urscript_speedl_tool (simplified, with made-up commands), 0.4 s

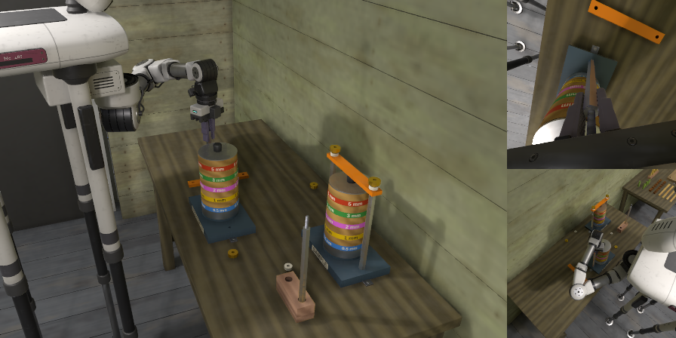R -150 651 1393, 0 100 0, 60 0 80, 16. Base. Camera 1673, 0 49 87, 100 0 0

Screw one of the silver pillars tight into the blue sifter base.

speedl(in_tool([0.000, 0.000, 0.000, 0.01, 0.01, 0.01]), a=5)
rq_move(183)
set_base([0.000, 0.000, 0.000])
